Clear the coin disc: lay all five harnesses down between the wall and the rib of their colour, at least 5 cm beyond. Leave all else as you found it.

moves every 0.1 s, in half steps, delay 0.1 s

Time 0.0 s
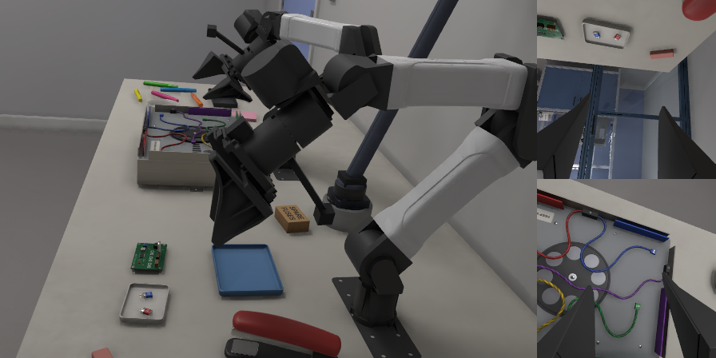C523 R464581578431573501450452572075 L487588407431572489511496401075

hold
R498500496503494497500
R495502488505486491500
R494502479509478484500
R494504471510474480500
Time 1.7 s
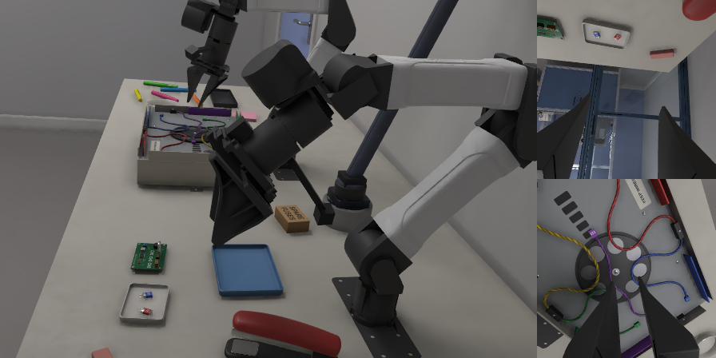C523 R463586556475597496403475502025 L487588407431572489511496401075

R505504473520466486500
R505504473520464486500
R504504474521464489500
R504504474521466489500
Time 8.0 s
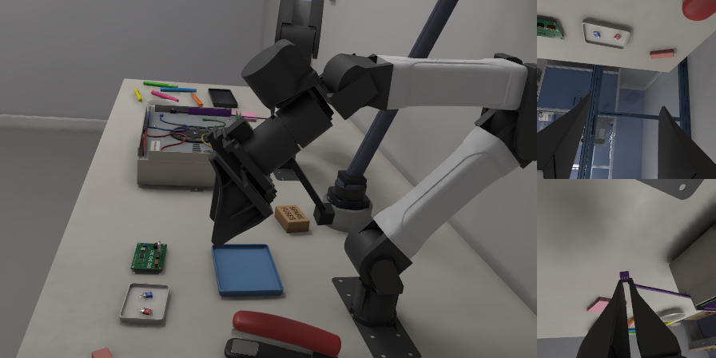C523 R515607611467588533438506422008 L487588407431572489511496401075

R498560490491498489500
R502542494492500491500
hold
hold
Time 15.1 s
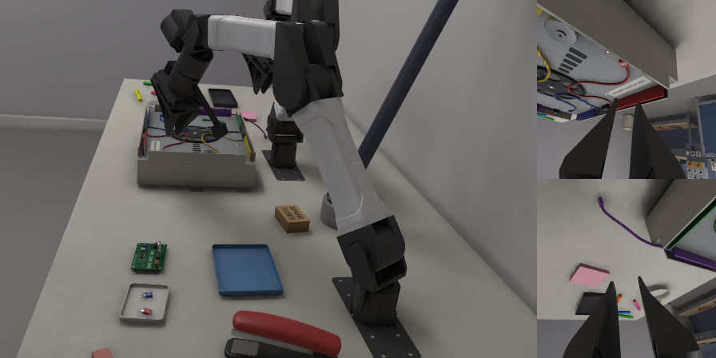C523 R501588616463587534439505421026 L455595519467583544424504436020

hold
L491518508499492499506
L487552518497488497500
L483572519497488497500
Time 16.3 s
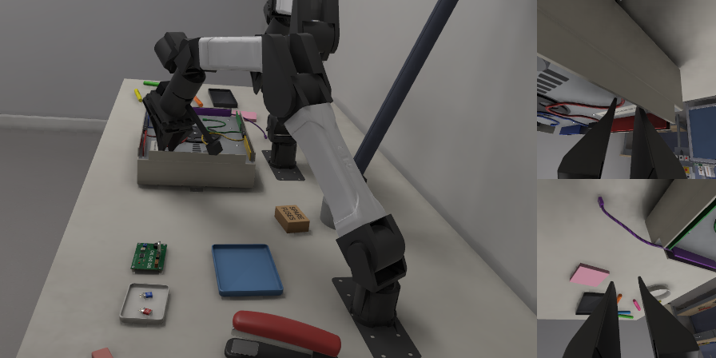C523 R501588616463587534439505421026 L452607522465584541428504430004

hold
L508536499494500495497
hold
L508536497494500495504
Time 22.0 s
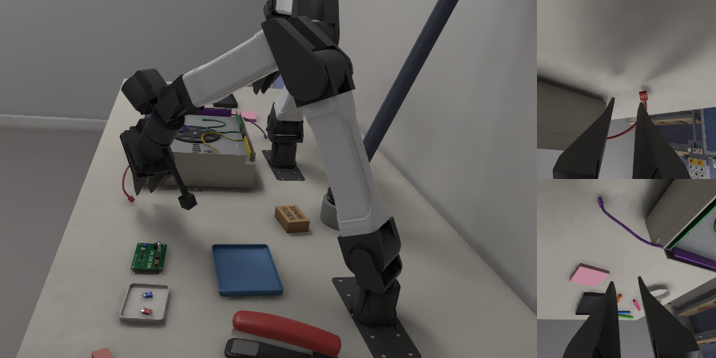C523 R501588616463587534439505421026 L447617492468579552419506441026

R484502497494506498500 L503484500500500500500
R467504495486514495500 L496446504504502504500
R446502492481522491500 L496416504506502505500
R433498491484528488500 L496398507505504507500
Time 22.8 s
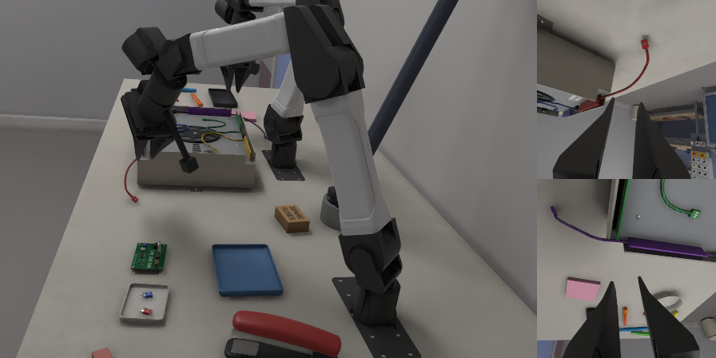C523 R478589611483594530418503443026 L448595494468578555418506444026

R394498457511530496500 L505462528497510497500
R396500451516528500500 L503478530
R400504446519524503500 L503494518498506496500
R403506443520522507500 L502504510
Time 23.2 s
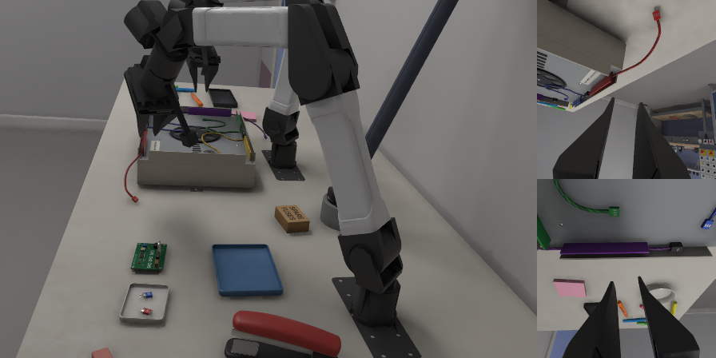C523 R457589602490590542408507461026 L448588498471578555416506447026

R407510439521518513500
R416514438519516517500
R437522447516510515500
R462528464510506509500
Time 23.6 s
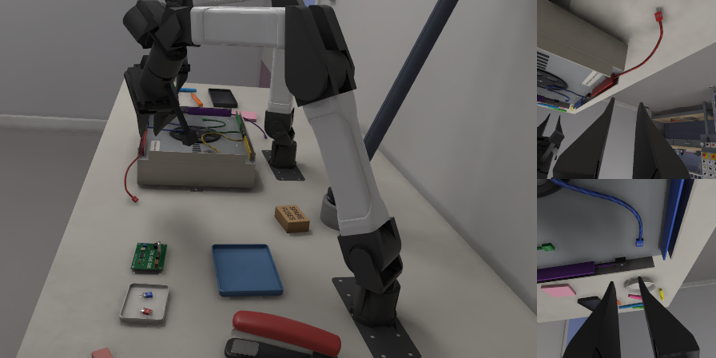C523 R442592590487583554404502472026 L448589498472579555415506447026

R480522480
R494516492503502500500
hold
hold
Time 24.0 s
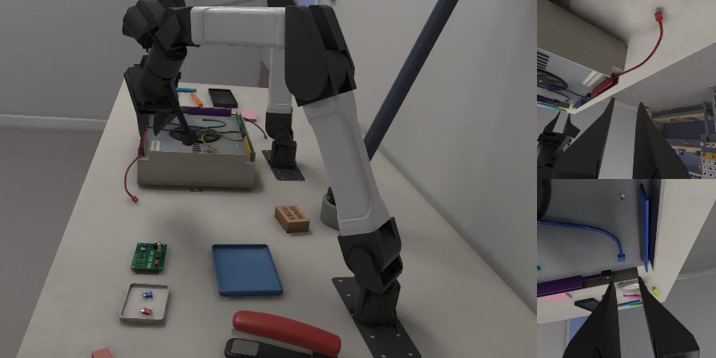C523 R439594588485582556403500474026 L448589498472579555415506447026

R502526513502500494500
R503546524
R502556525502498494500
R501550520
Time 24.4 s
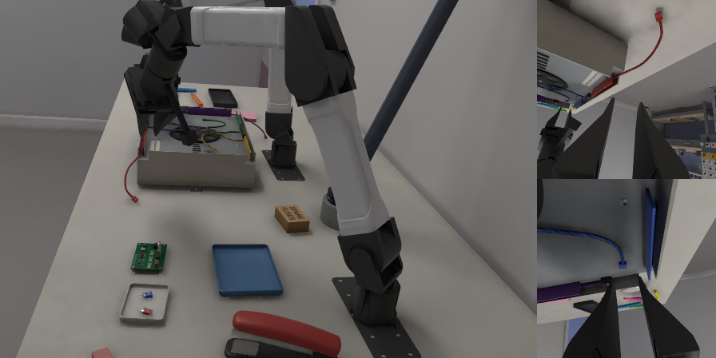C523 R439600591486582556404502473026 L448589498472579555415506447026

R501542514500500497500
R502534510
R503524505
R503518503
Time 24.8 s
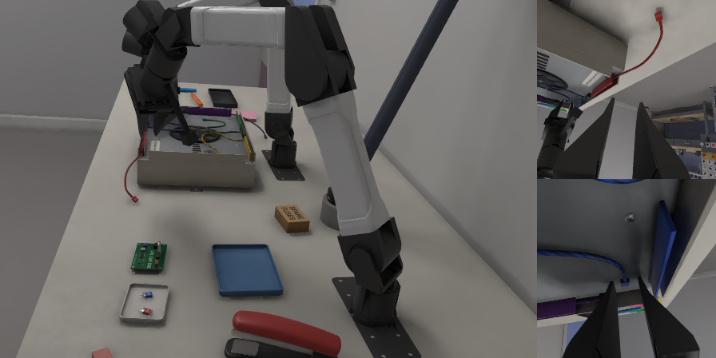C523 R439605592486581557404502473026 L448589498472579555415506447026

R503518503499500499474
hold
hold
hold
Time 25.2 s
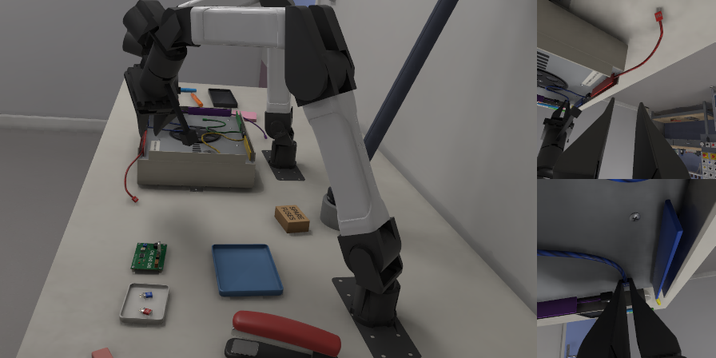C523 R439605592486581557404503472007 L448589498472579555415506447026

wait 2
R499478499499496501500
R496436499499488504500
R489398506499476507500
R477380517501468508500
R468386527502464504500
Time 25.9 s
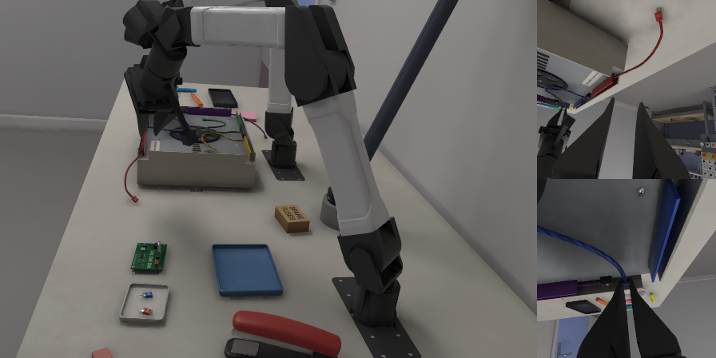C523 R439593593480582554408503462007 L448589498472579555415506447026

R464398535501462499500
R460406542501462499500
R456412547501462499500
R451414553503464500500
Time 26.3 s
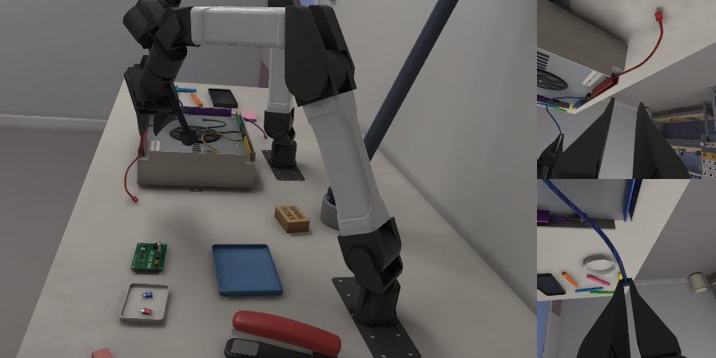C523 R431573600465580549420502440007 L448589498472579555415506447026

R448418561506468502500
R452438572510476506500
R461468580513482506500
R475508579512486505500
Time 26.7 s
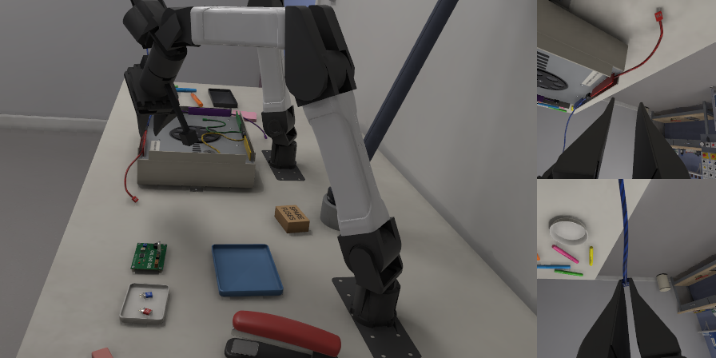C523 R421559612454577545434504425007 L448589498472579555415506447026

R482532580512490508500
R483536579513494512500
R488524567513496512500
R490496550
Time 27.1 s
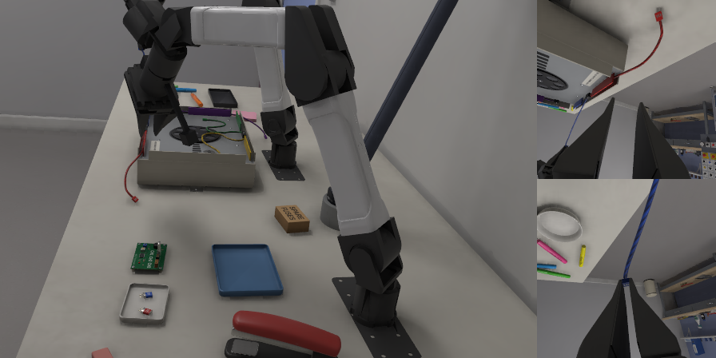C523 R419570621451578539442505419007 L448589498472579555415506447026

R492476539
hold
hold
R489498546513502509500
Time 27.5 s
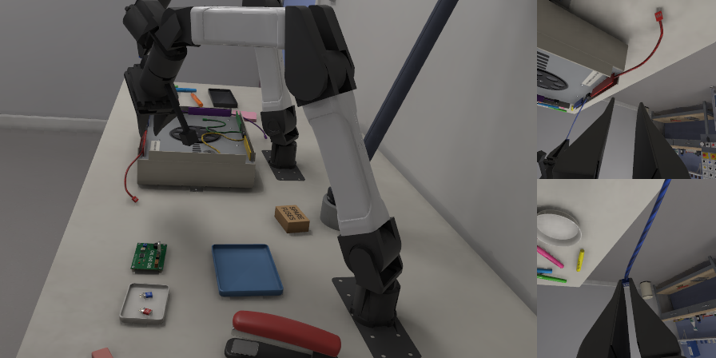C523 R419573623451578538444504417007 L448589498472579555415506447026

R486528557513496506500
R487556563512488505500
R487570560512484505500
R488578556513484503500
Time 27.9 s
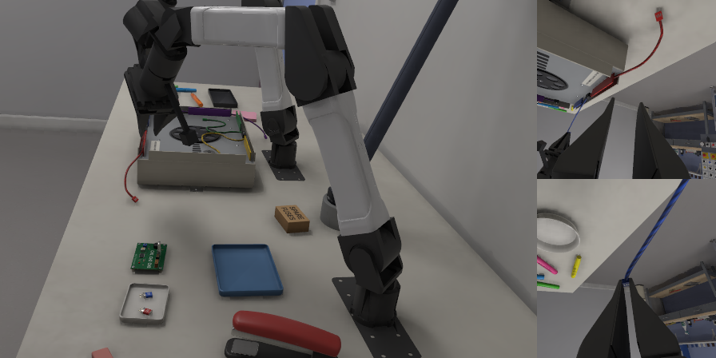C523 R419584627448579532452504412007 L448589498472579555415506447026

R490576550513484503500
R497570546513484503500
R505562542513484503500
R515544540514484505500
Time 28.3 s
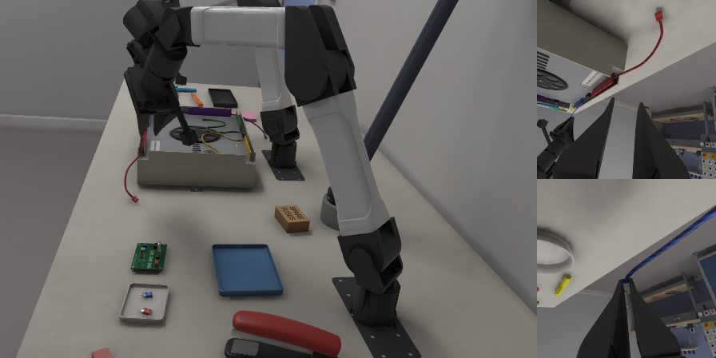C523 R419599630444579525465505406007 L448589498472579555415506447026

R522534536514482505500
R526540525511482502500
R521546516508480499500
R509540508507480501500
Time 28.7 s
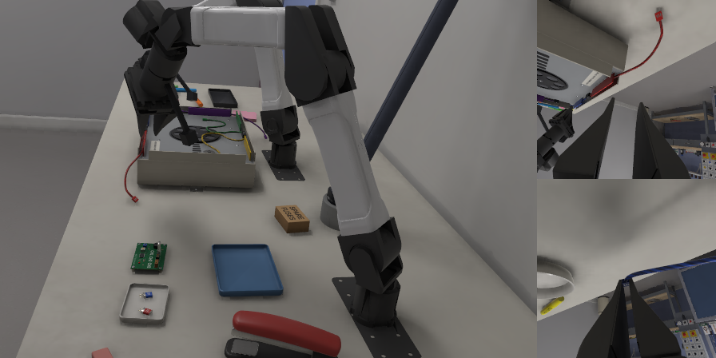C523 R424610629442580516480505402007 L448589498472579555415506447026

R500536506504484501500
R501530508504492498500
R506526511
hold
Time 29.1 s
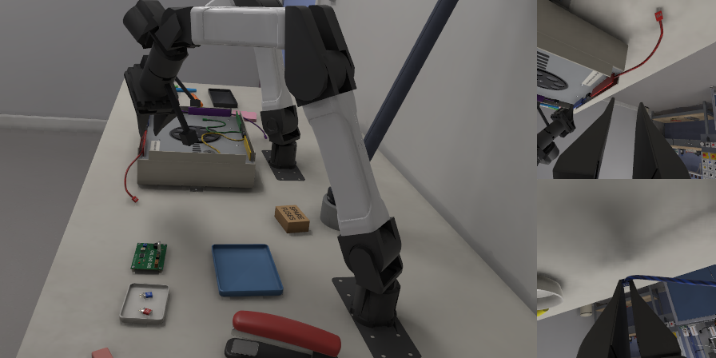C523 R424614628440579511489505401007 L448589498472579555415506447026

R505514512504500498500
R502512515
hold
R504510517504502498518
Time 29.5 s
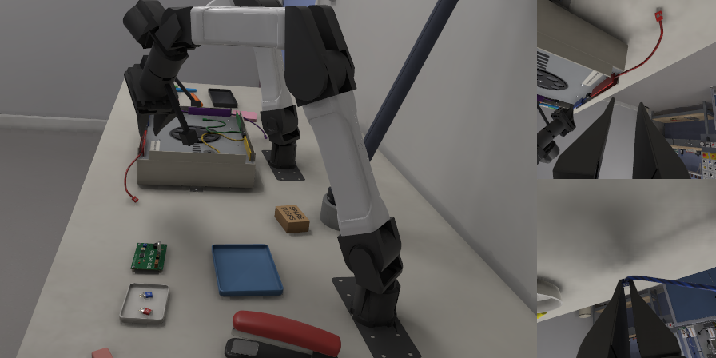C523 R424614627440579510490505401007 L448589498472579555415506447026

R504508517
hold
hold
R502510510504502498500
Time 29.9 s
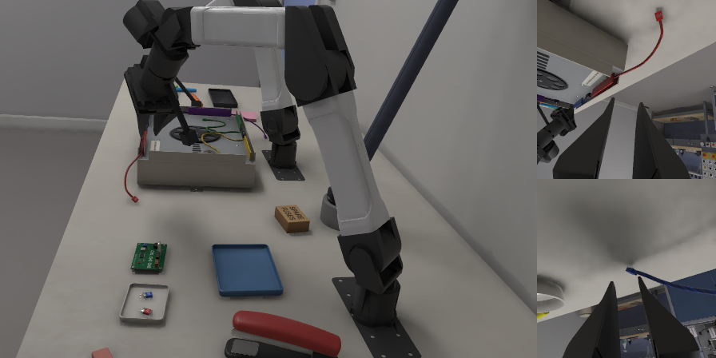C523 R424614628440579511489505401025 L448589498472579555415506447026

hold
R503510508
hold
hold
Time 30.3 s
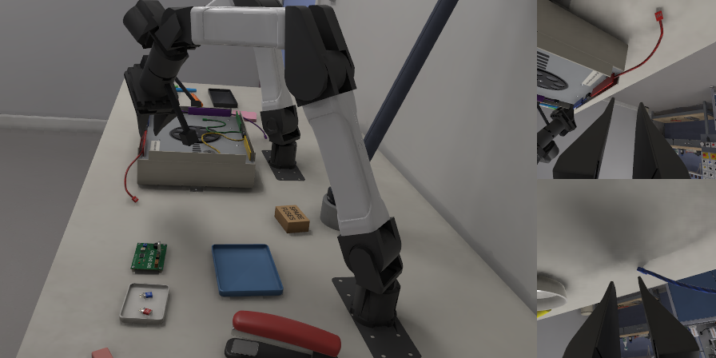C523 R424614629440579512489507401025 L448589498472579555415506447026

hold
R505474497499498499500 L517504529496510499500
R511438491497496500500 L537506554494520498500
R523406489 L558506576493530496500
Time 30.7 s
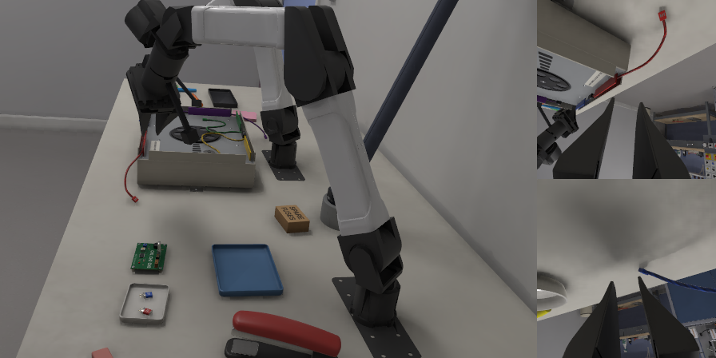C523 R425612628441580511490505401025 L450589501474579555414506450026

R535390491502498504500 L573506583490534496500
R550394488 L581506583488534495500
R567410482503498503500 L587508580488536495500
R582434474501498499500 L589514571489534498500
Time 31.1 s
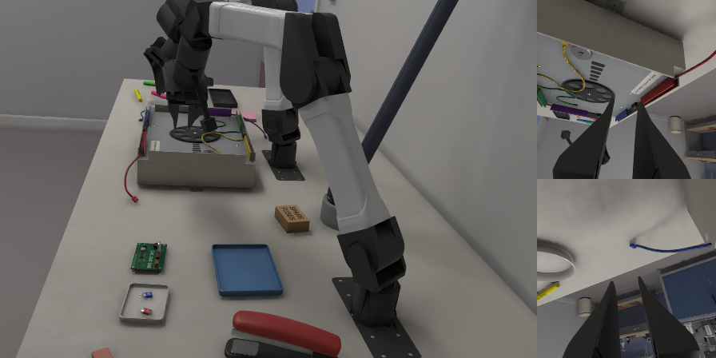C523 R435593625441580510491505401025 L466589518489584554404506472026

R591458466501498496500 L586518563489532498500
R595478459498498493500 L569518545493526499500
R595490456498498493500 L547514528499518501500
R579498463 L528512514
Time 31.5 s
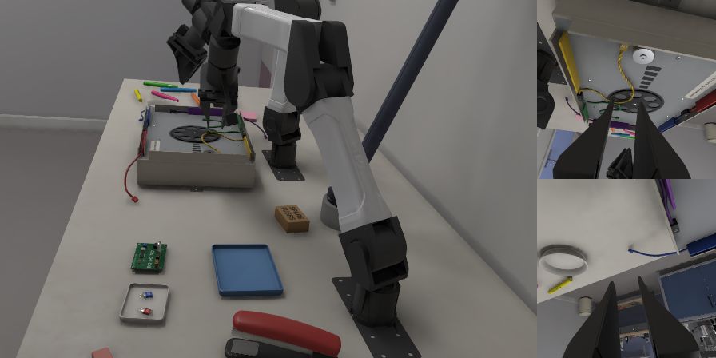C523 R452587619443582510492506401025 L479591528498585552401505488026

R559502470500498497500 L516504503
R533502481
R516502488
hold
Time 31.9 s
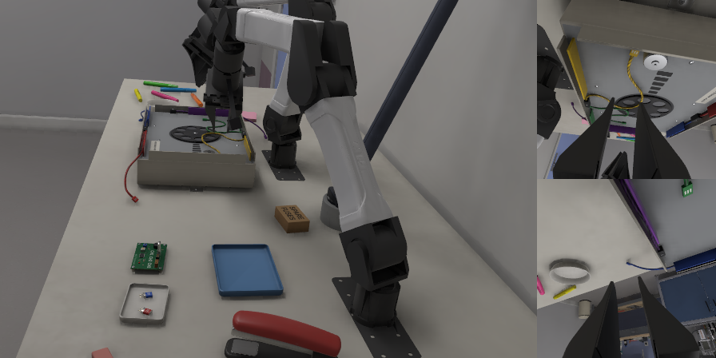C523 R460587615444582510492507401025 L481593528499586551401505489026

hold
L501526508499496499500
L501560517497494497500
L500574521496494496500
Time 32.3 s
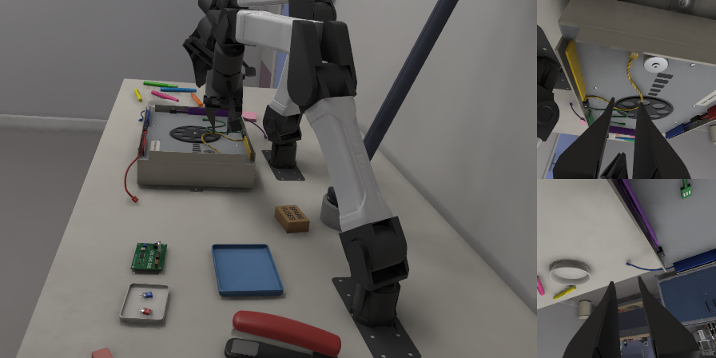C523 R460587615444582510492507401025 L480597529499586551401506487026

L501572520494496498500
L504562514
L505554507
L504542501
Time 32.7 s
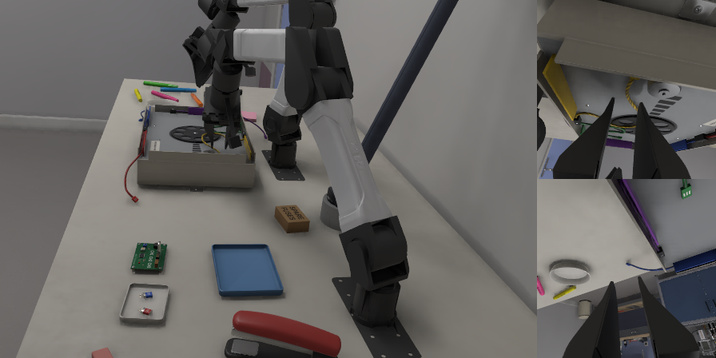C523 R460587615444582510492507401025 L480605532498587550401506486026

L504530498496498496500
L505526497
hold
L505526497494500498480
hold
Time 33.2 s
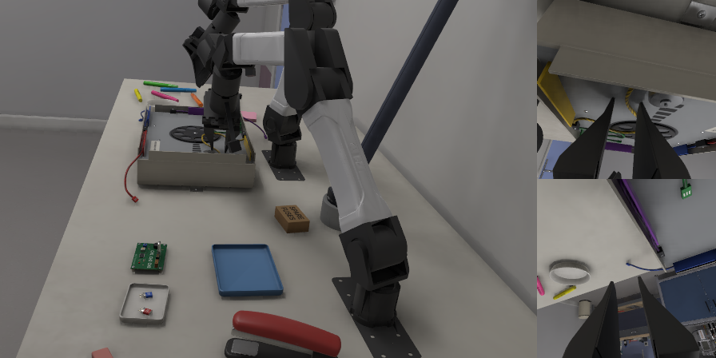C523 R460587615444582510492507401025 L480606532498587550401506486025

hold
L503526497
L503526497494498498497
hold
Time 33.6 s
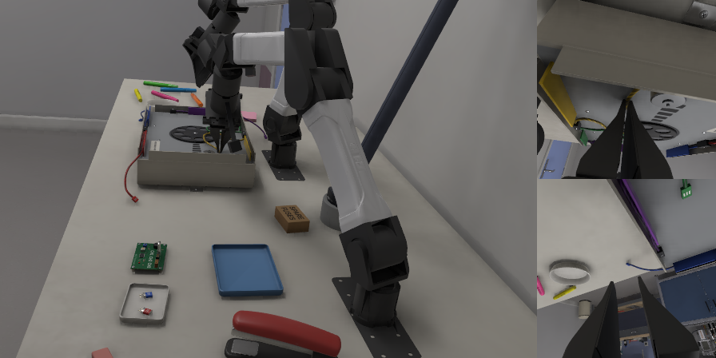C523 R460587615444582510492507401025 L480606532498587550401506486002

L503526497494500498504
hold
hold
hold
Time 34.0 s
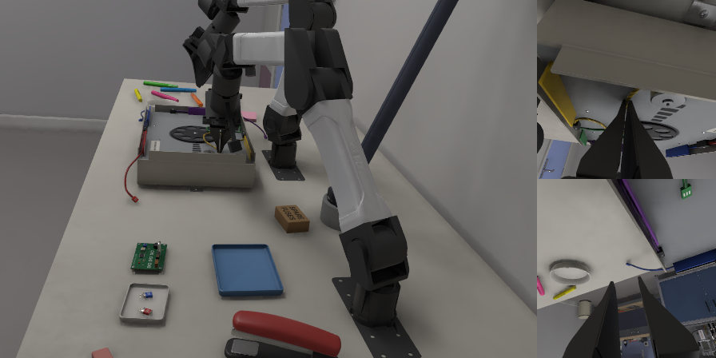C523 R460587615444582510492507401025 L480606533498587550401506486003

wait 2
L504480498500498500500
L507436501503498503500
L515396495506496505500
L523374489509494505500
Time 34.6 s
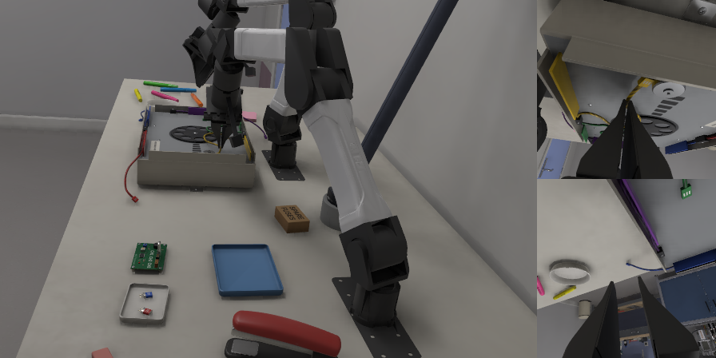C523 R460587615444582510492507401025 L482599532498587550401507484003

L536376478509492505500
L546386472507492504500
L556398464507492504500
L561410458506492502500
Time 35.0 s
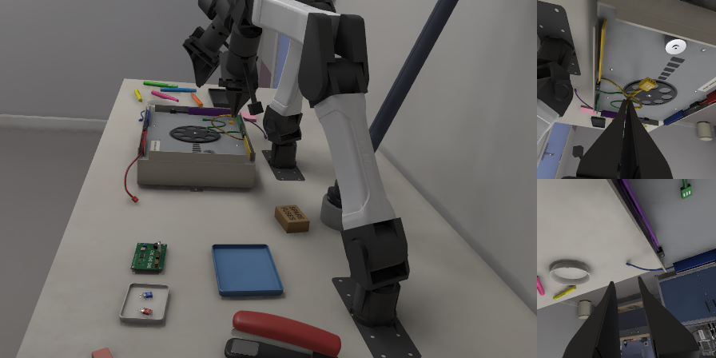C523 R460587615444582510492507401025 L488581528494585553402506480003

L567422452503492500500
L566436449500492500500
L557458441499492501500
L546486436497494500500
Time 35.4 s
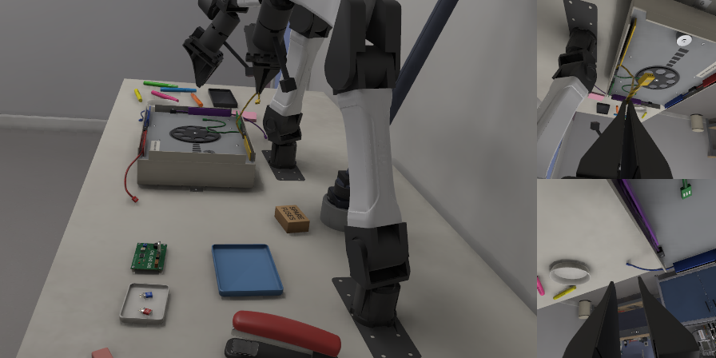C523 R460587615444582510492507401025 L501567518490583555403505475003

L531524432497494500500
L525550426496494499500
L523550429496494499500
L513536440
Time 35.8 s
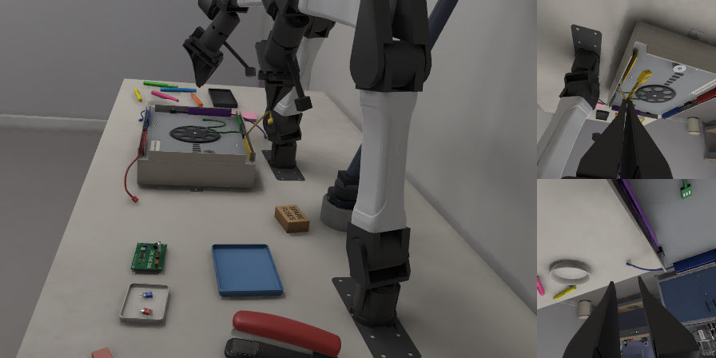C523 R460587615444582510492507401025 L505577510489583554404505474003

L511520448
L511508454
hold
hold
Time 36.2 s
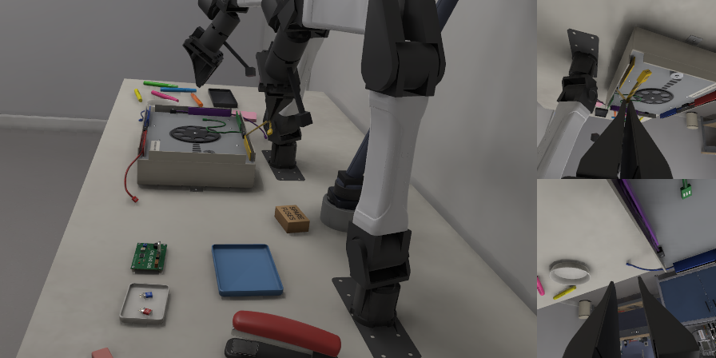C523 R460587615444582510492507401025 L504579509488581557404504473003

L510528453487494494500
L505552446487492494500
L495572442487492494500
L485578444
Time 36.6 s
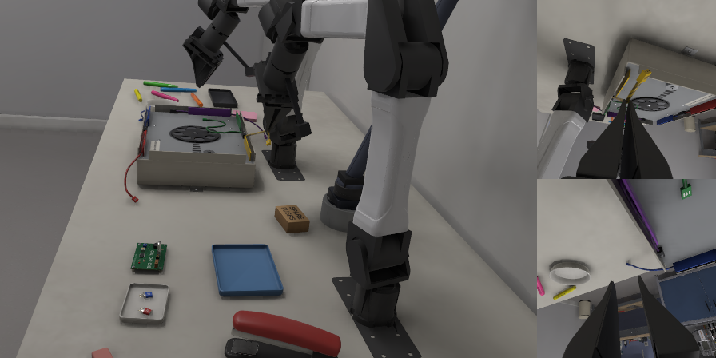C523 R460587615444582510492507401025 L503587505487583555405505471003

L488576450490494496500
L497570455
L512564460488496495500
L519560463
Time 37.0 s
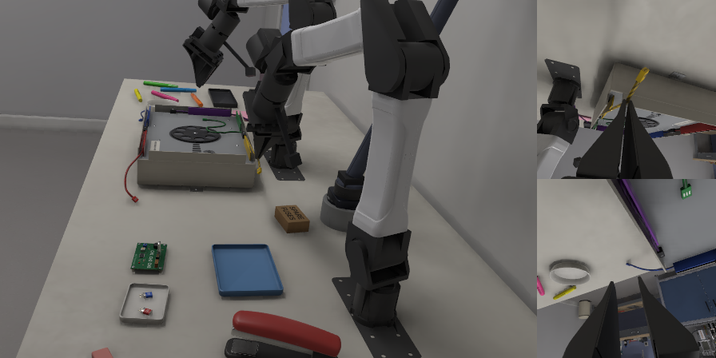C523 R460587615444582510492507401025 L501600502487583555405505469003

L531560466486496495500
L539562465484498494500
L541570469481500491500
L534576474481502491500
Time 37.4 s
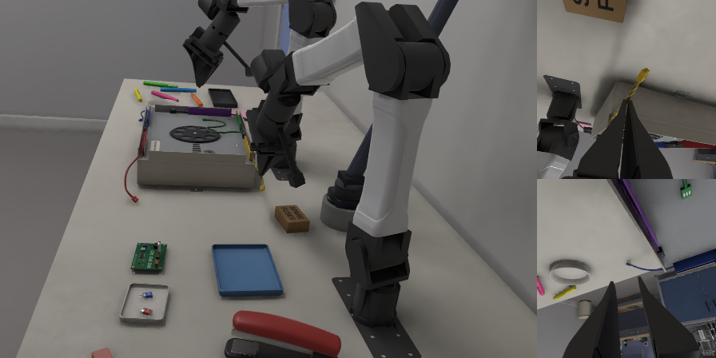C523 R460587615444582510492507401025 L505608503487583555405505470003

L522576485485502492500
L511566494488502495500
L509550490488502495500
L512534484
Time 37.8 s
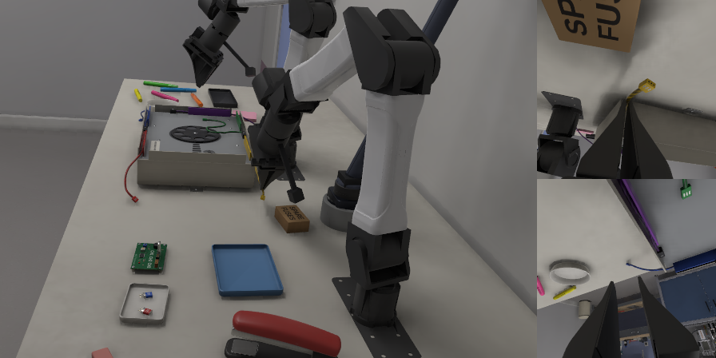C523 R460587615444582510492507401025 L505615505489583555404506471003

hold
hold
hold
hold
